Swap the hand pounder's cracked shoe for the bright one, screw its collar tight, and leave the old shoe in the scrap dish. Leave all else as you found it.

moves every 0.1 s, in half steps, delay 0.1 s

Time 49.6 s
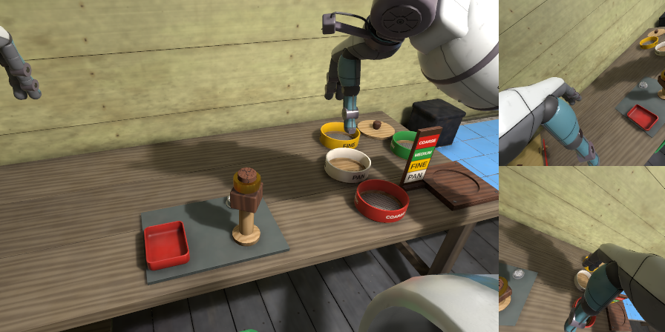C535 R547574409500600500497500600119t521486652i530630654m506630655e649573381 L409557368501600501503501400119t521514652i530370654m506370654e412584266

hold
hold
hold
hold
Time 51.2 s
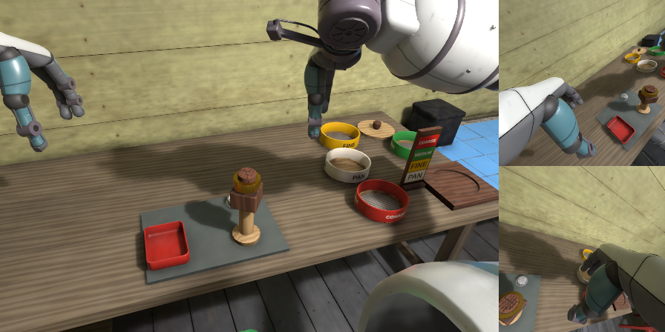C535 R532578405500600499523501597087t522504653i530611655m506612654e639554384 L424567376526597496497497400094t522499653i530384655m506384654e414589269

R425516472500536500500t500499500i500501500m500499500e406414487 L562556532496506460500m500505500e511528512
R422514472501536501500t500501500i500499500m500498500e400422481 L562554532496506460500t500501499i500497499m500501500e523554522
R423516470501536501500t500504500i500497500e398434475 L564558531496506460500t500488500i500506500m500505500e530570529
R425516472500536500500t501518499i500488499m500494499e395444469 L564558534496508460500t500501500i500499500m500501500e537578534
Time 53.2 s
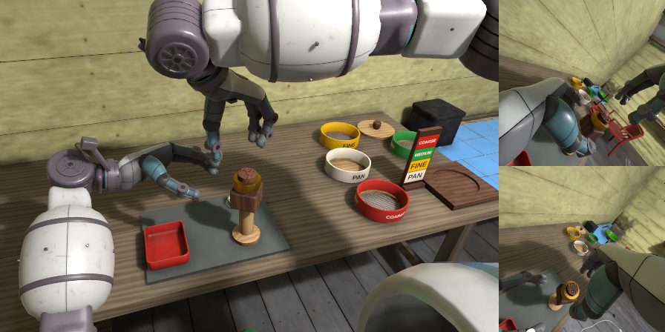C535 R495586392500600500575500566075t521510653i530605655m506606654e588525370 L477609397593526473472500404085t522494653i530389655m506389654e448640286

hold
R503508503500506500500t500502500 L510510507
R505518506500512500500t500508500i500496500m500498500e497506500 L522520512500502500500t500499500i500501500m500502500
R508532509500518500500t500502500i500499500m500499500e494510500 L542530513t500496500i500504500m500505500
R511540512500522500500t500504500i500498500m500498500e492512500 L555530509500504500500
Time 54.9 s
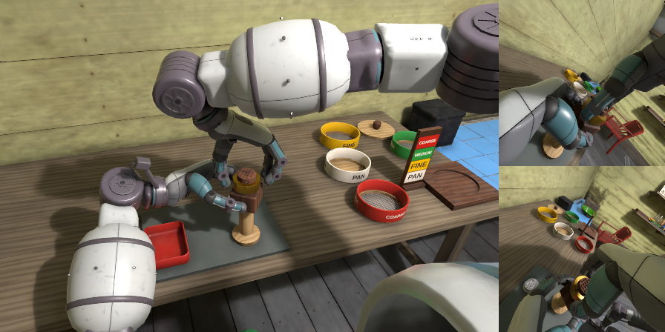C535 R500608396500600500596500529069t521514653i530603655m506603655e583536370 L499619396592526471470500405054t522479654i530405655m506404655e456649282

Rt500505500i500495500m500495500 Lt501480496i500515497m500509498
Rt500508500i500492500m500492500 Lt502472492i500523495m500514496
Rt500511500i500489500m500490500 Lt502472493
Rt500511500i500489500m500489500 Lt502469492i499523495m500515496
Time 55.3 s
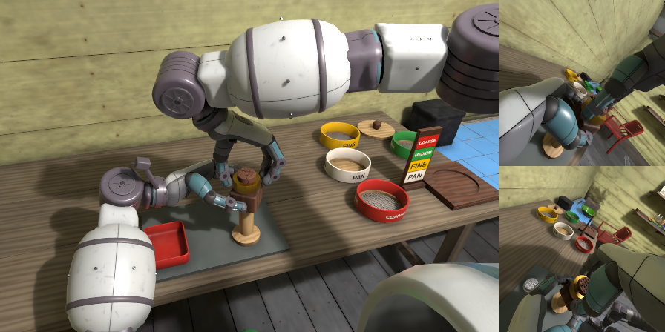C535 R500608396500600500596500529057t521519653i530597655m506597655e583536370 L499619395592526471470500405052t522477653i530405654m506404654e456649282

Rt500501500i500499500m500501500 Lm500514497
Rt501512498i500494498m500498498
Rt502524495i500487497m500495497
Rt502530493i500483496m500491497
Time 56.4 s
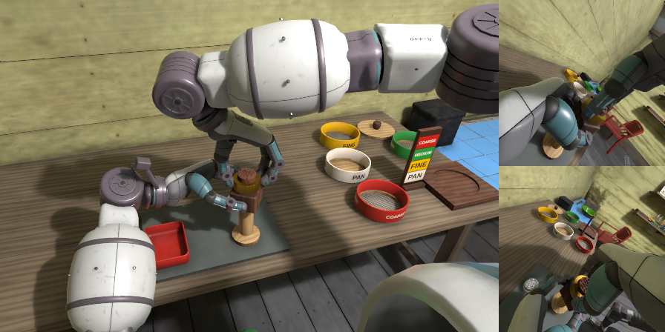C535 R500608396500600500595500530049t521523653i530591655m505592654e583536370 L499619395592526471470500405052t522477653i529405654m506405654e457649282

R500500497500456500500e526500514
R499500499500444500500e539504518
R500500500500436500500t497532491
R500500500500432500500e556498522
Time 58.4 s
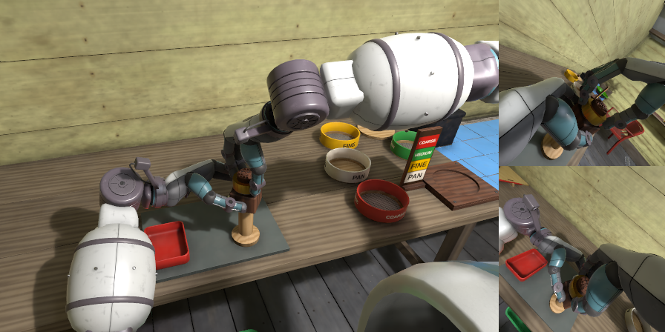C535 R500608394502600501439500579051t522522653i530593654m506593654e629544383 L499619395592526472471500404052t522478653i529406654m505406654e457649281

R503500500497418503500e552478498
R503500500497426503500t500519496i499486497e530474497
R503500500499430501500t500516497i499488498m501494499
R503498503497430500500t500514498i499489498
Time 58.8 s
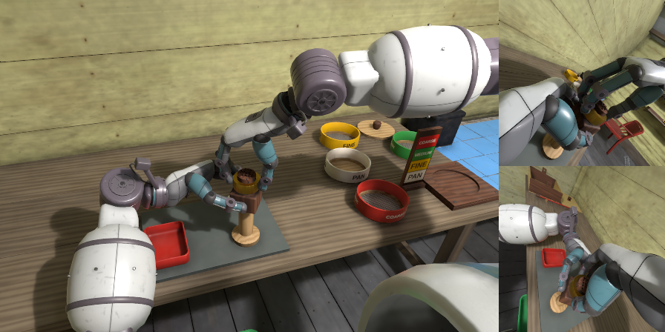C535 R500608394501600501406500534049t522523653i530593655m505593654e638542383 L499619395592526472471500404052t521478653i529406654m506406654e457649281

R503500503497430500500t500513498i499490499m501495499
R503500503497430500500t500512498m500495499e487560504
R504500502497426500500i500491499
R504500502497420497500t500511499
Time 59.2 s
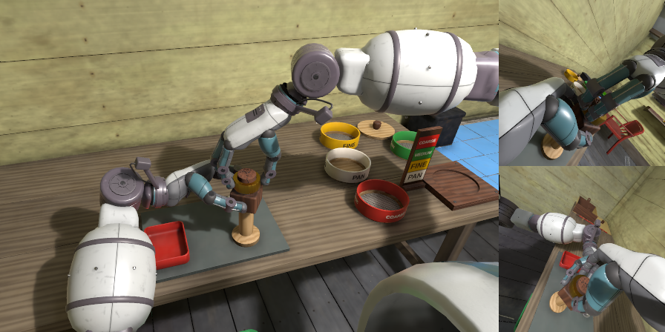C535 R501608394500600501401500486050t522523653i530594655m506594655e638551384 L499619395592526472470500404052t521478653i529406654m505406654e457649281

R503500503497414497500t500510499e432548497
R503500503497406497500
R503500503499398496500t500508499i499493499m500496499e389516489
R501500501499404496500t500504500i500497500m500498500e393488485
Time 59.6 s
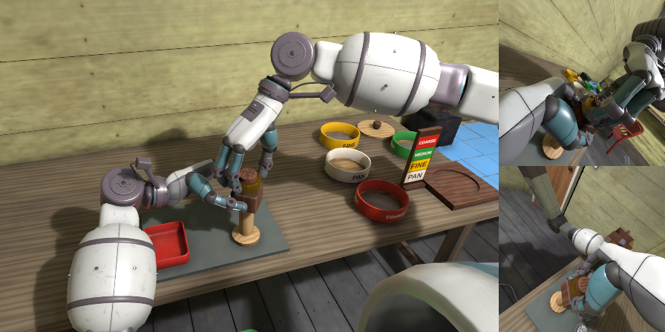C535 R501608394499600500427499431050t522523653i530594655m505594655e626562383 L499619395592526471470500404052t522478653i529406654m505406654e457649281

R500500503500424497500t501500500i501500500m500499500e409464487
R501500501500468497500t501500500i500501500m500501500
R503500500500518497500t501499500i500501500
R503502500501562499500i500501500m500501500
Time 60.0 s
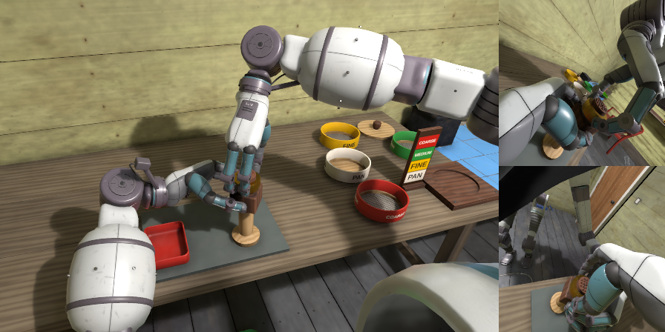C535 R501608394499600500460499408053t522522654i530595655m505595655e610559381 L499619395592526471470500404052t521478653i529406654m506405654e457649281

R500500500500590500500t500498500i500502500m500502500
R499500499500600500500t500494500i500506500m501505500
R497498497500598503500m501505499e595464508
R496496496501592504500i499504499
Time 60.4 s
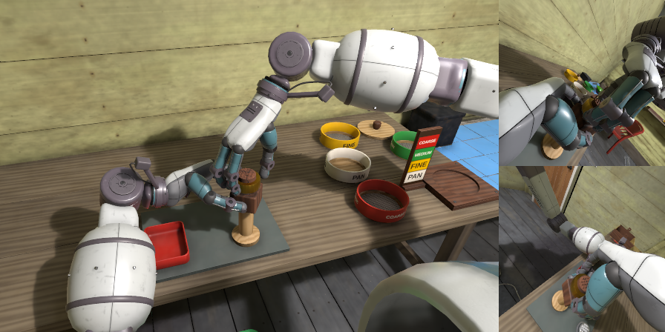C535 R501608394502600500416502446061t522519654i530600655m505599655e625558383 L499619395592526471470500404052t521478653i529406654m506406654e457649281

R497496497500584506500t499499500i499500500m500500499e564432498
R497498497500574506500i500498500m500499500
R497498497498570504500i500498500
R496500496500568503500m500499501e512420489
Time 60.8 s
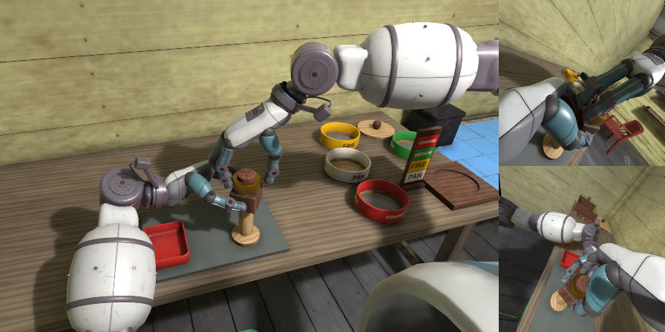C535 R501608394501600500400501498064t521516654i530600655m506601654e638545383 L499619395592526471470500405052t521478653i529406654m505406654e457649281

R496498498500568503500e500444492 Le500502500
R496498498501566501500m500499500e497494500
R496500498501568501500e493544507 Le500500500
R496500498501580501500e477580510
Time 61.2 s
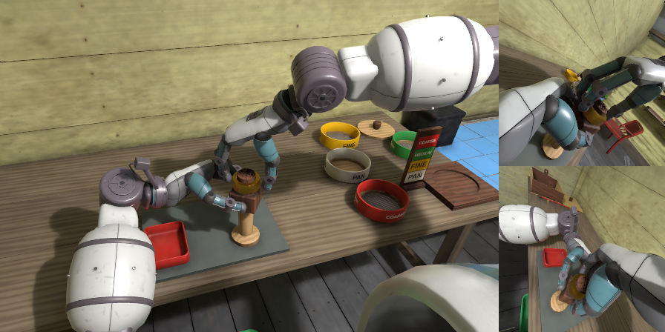C535 R501608394501600500410501543063t521516654i530600655m506600655e638536382 L499619395592526471470500405052t521478653i529406654m505406654e457649282

R494500500501594501500e453586508
R494500500501608501500
R493498501501614501500
R494498500503618500500e389488489
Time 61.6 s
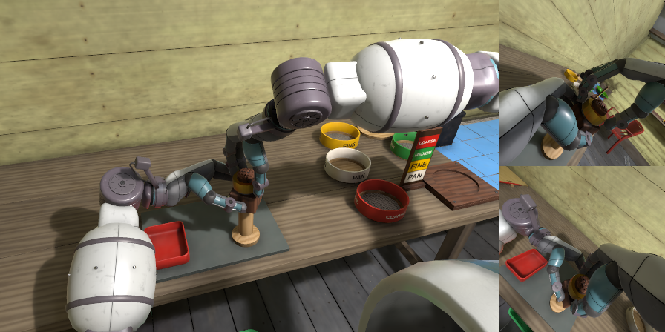C535 R500608395500600499456501590063t521516654i530600655m506599654e630550383 L499619395592526471470500405052t521478653i529406654m505406654e457649281

R496500501503618500500e376480481
R497500503503618497500e376486476
R497498503503618497500e378480469
R497500500501618499500e381472463
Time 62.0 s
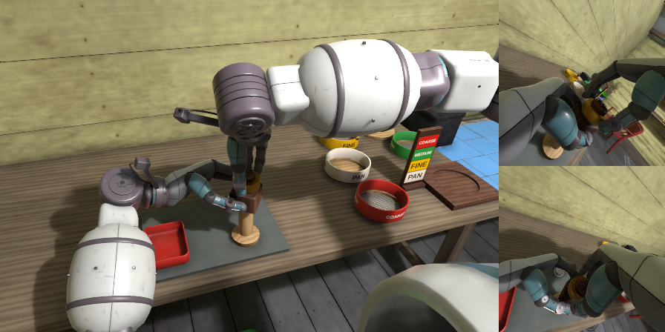C535 R500608395499600499534501594063t521516654i530600655m506599654e608548381 L499619395592526471470500405052t521478653i529406654m505406654e456649282

R499498501501618499500e393444458 Lt500468492i501521496e503496497
R500500500500604497500t500504500i500496500m500496500e410438458
R501498501500582497500t500505500i500495500m500495500e432446462 Le500504500
R500496500501552499500t500500499i500495500m500495500e460464474
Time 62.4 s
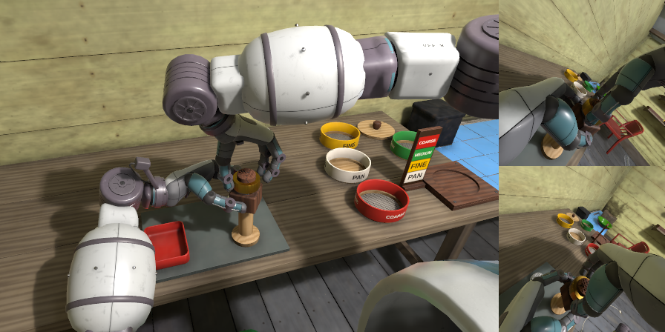C535 R500608396500600500589500545060t521517654i530598655m506598654e588540373 L499619395592526471470500405052t521478653i530406654m506406654e457649281

R500498500500524500500t500499500i500495500m500495500
Rt501507499m500499499
R500500500500500500500t502521497i500489498m500495499
R500502500t503532494i500482496m500492498
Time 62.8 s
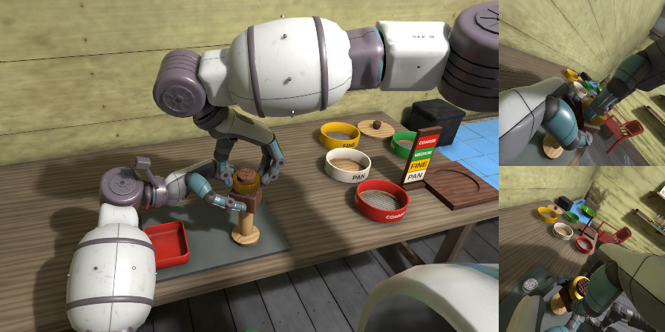C535 R500608396500600500595500530053t521519653i530592655m506593654e583535370 L499619395592526471470500404052t521478653i530406654m506405654e456649282

Rt502532493i500482496m500490498
R501500501500496500500t502529494
R501500501500476500500t502525495i499485497m501492498
R500502500500450500500t501522496i499487498m501493499e533500515
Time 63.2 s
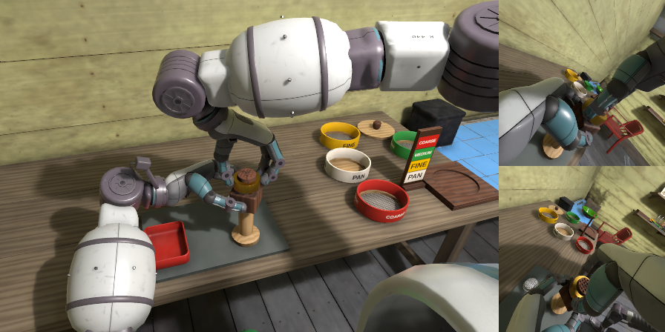C535 R500608396500600500595500532049t521522653i530591654m505592654e583535370 L499619395592526471470500405052t521478653i530406655m506405655e456649282

R500502500500418500500t501519497i500490498m501494499e559496525
R500502500500396500500t500516497i500491498m500495499e581506534
R500502497500384500500t500514498i500493499m500496499e602514539
R502500496500380500500t500512498e613530542
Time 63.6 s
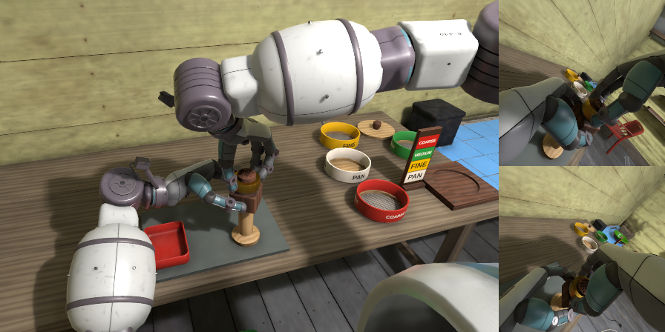C535 R500608395500600500562500579050t522521653i530591654m506592654e593534374 L499619395592526471470500404052t521478653i530406655m506405655e457649282

R502500496500380500500m500497499e624554540
R503500497501380501500
R503500497500382503500
R504500496499382501500t499513498m501495499e620516514
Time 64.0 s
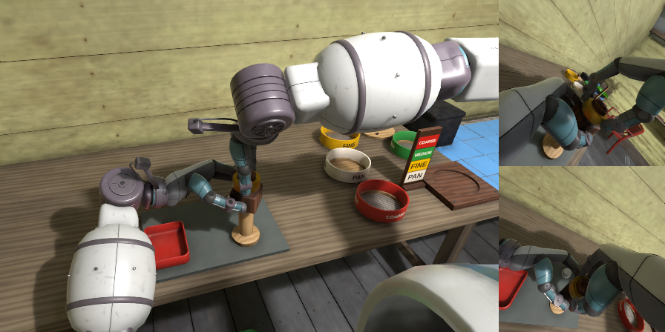C535 R499608395501600500485500599050t522521653i530592655m505592654e615542381 L499619395592526472471500404052t521478653i530406655m506405655e456650281

R504500496499388501500t499514498i500491498
R504502499500394503500t499515498e586492502
R504502499498406504500e561456495
R504500499499418501500i499490499m500494499e538448494
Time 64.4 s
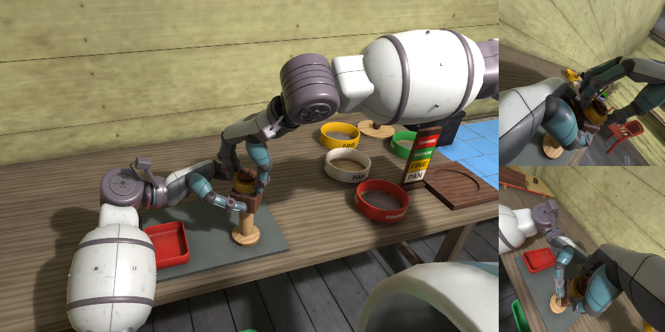C535 R500608394501600501421500562050t522522653i531592654m506592654e634544383 L499619395592526472471500404052t521478653i530406655m506405655e457649281

R503500500499428501500t499515498i499489499e523480498
R504502502497430500500
R506500503497430500500t499513498i499489498
R506502503497430500500t499512499i500491499
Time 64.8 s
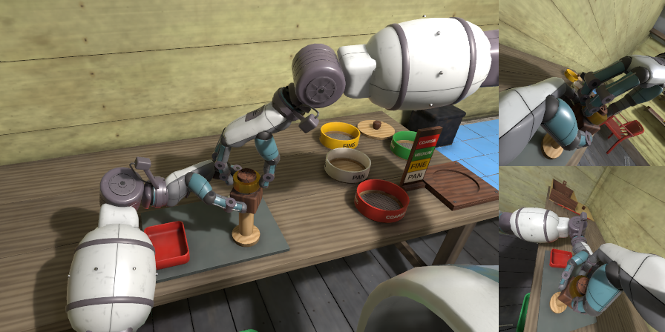C535 R500607394501600501401501516050t522523653i530592655m506593654e639539382 L499619395592526471471500404052t521478653i530406655m506405655e457650282

R504502502497430500500t499510499i500492499m500495499e479572506
R503502503499424499500t499509499i500493499
R503502503499418499500t498508499i499494499m501496499
R503502503499410499500t498506499e424550497
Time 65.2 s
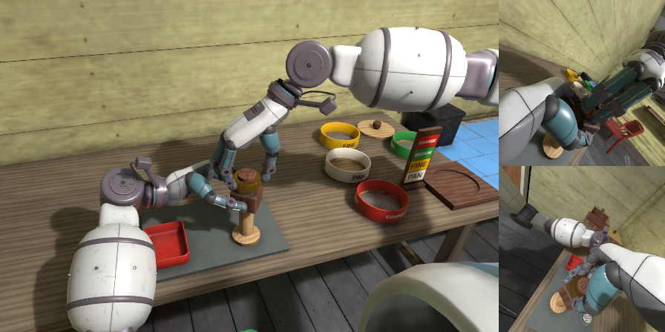C535 R501607394500600501406500466050t522523653i530593655m505593655e635553384 L499619395592526471470500404052t521478653i530406655m506405655e457649282

R503502503499400499500i500494499
R501502504500398497500t500504499i500496499m500497499e387506487 Lt501468492i499522495
R500502503500412497500t500501500i500499500m500499500e394476486
R500500503500442497500t501500500i500501500m499500500
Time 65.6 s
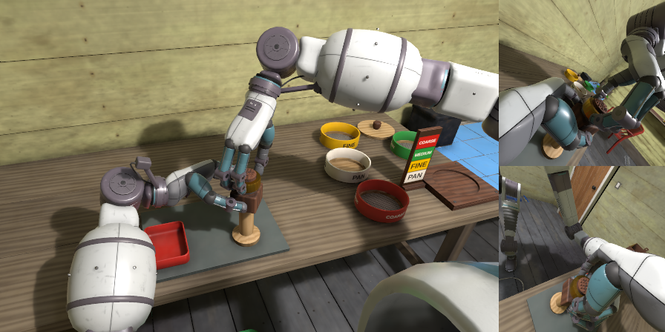C535 R501607394499600500447499415051t521522653i530593655m506594654e618561382 L499619395592526471470500404052t521478653i530406655m506405655e457649282

R501500501500492497500m500501500
R501502499501540499500t500499500i500501500m500501500
R503500500501580499500t500499500i500501500m500501500
R501500499501600501500t500496500i500504500m500504500e611484514
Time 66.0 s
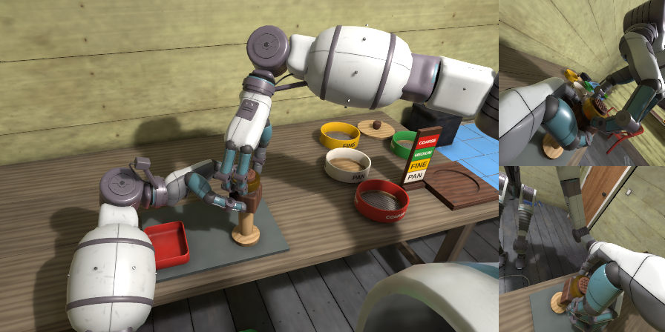C535 R501608394501600500445501416054t521521653i530595655m506596655e613558382 L499619395592526471470500404052t521478653i529406655m506405655e457649282

R499498499500600503500t500494500i500506500m500506500
R497496497498594504500t500496500i499506500m501506500e588448503
R497496497498586504500i499503500m500501500
R497498497501576504500i500499500m500499500e548418493
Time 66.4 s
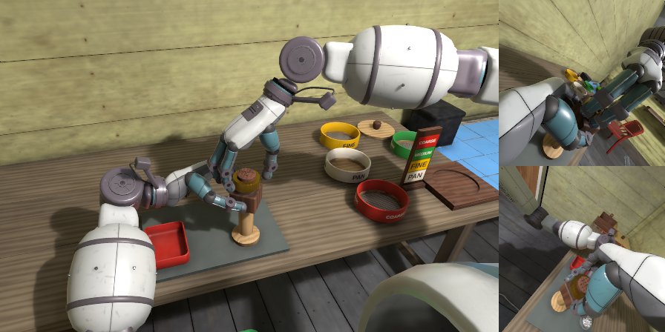C535 R501607394501600500405501469065t521516653i530601655m506602655e632552384 L499619395592526471470500404052t521478653i529406655m506405655e457649282

R497500497501568504500
R497498497500566503500
R497500497500564503500
R497498497501564501500e497456491
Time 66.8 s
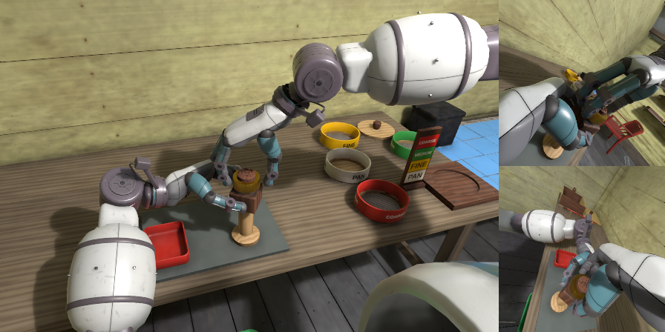C535 R500607394501600499401501517064t521516653i530600655m506600655e638536382 L499619395592526471470500404052t521478653i529406655m505405655e457649282

R497500500501564501500e496506501
R497500500501570501500e488552511
R496500501501582501500e471582513
R496500501501596501500e446570509
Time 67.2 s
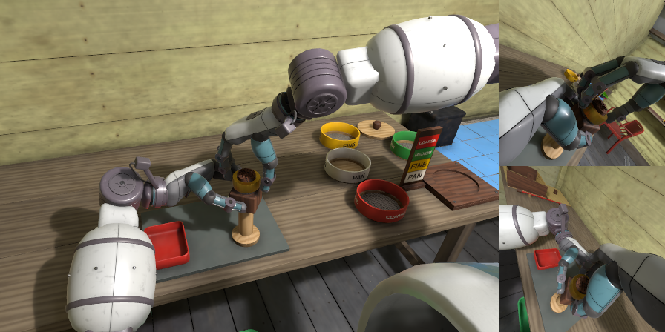C535 R500607394500600499419500559064t521516653i530600655m506600655e637534382 L499619395592526471470500405052t521478653i529406654m505405655e457649282

R496502501501606499500
R496498501501614499500
R496498501503618497500e383492486
R497500503503618497500e375500480
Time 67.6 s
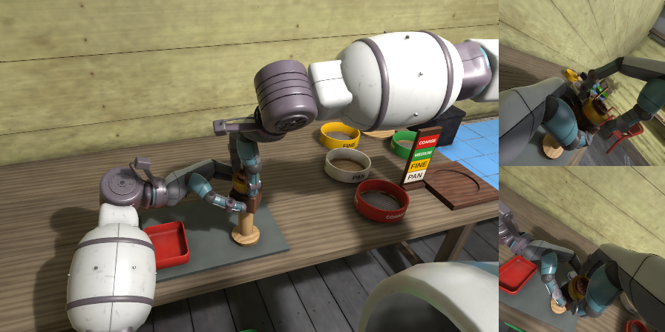C535 R500607395499600499481501598064t521516653i530600655m506600655e623543382 L499619395592526471470500405052t521478653i529406654m506405655e457649282

R499500501502618496500e376494473
R499500501500618497500e381502469
R501500501500618497500e388494465
R501502501500614497500t500501500i500498500m500498500e397466459
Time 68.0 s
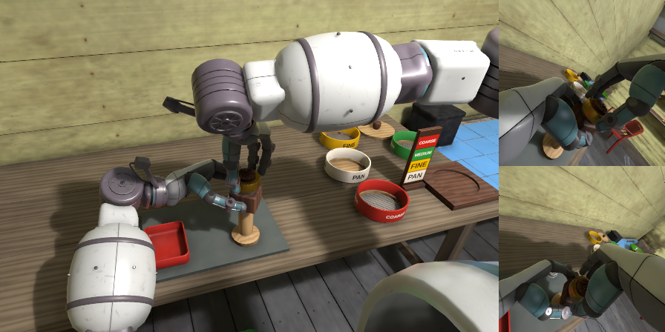C535 R500607396498600499558501581064t521516653i530600655m506600655e601543378 L499619395592526471470500405052t521478653i529406654m506405655e457649282

R501500501500596497500t500505500i500495500m500495500e415446459 Le500504500
R500496500500574497500i500495500m500495500e438454465
R501496499500542497500t500505500i500495500m500495500
Rt500501500i500498500m500499500
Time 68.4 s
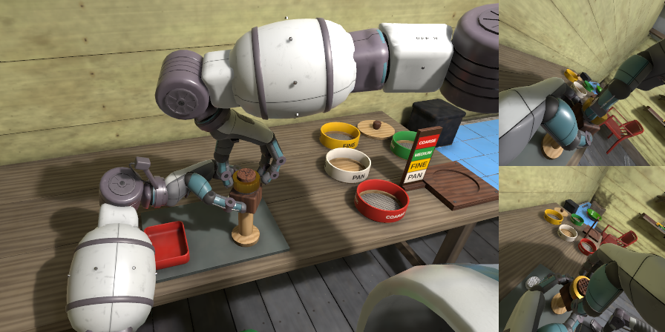C535 R500607396499600500595500532056t521519653i530595655m506596655e585536371 L499619395592526471470500405052t521478653i529406654m506405655e457649282

Rt501510499i500494499m500497499
R500500500500500500500t502522496i500487497m500494498
R500500500t503532493i499482496m500491497e496494498
Rt502528494m500493498
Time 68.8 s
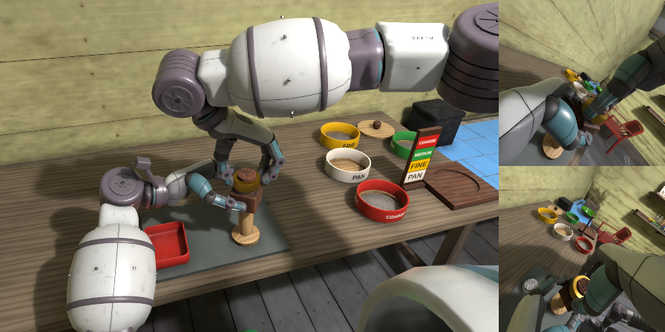C535 R500607396500600501596500530050t521522653i530591654m506593654e583536370 L499619395592526471470500405052t521478653i529406654m506405655e456650282

Rt502528494i499483496m501491498
R501500499499490501500t502524496i500485498m501492499
R500500500500468500500t502521496i500487498m501493499
R500500500500440500500t501519497i500489498m500495499e542498519
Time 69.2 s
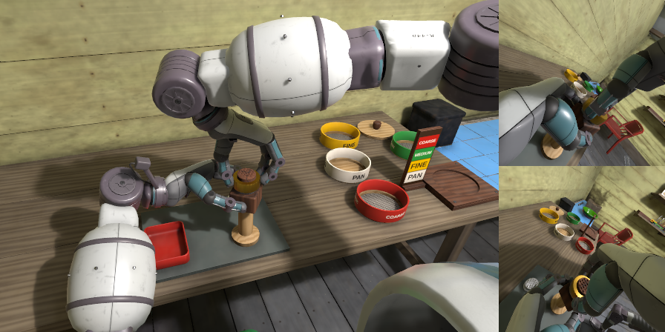C535 R500607396500600500594500534049t521522653i530591654m506592654e583535370 L499619395592526471470500405052t521478653i529406654m506405655e457649282

R499500499500410500500t501516497i499491498m500496499e565504529
R501500499500392500500t500512498i499493499m500497499e589510537
R502500496500382500500t500511499i499494500e606520541
R502500496499382501500t500511499i500494499m500498500e617536541 Le501500501
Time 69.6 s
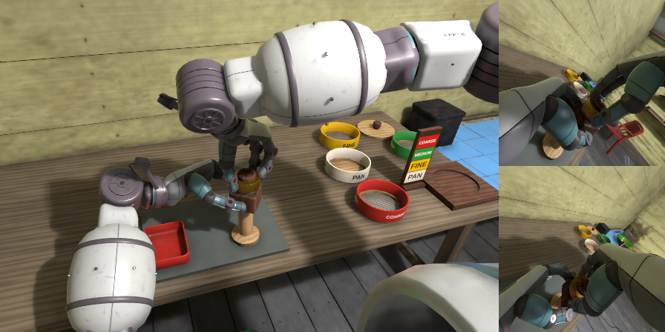C535 R499607395501600501557499582050t522521653i530591654m505592654e594535374 L499619395592526472471500404052t521478653i529406654m506405655e457649282

R502500496499382501500t500512499i500493499e622550537
R503500497499382501500
R504500496499380501500t499510498
R504500496499382501500e617524514
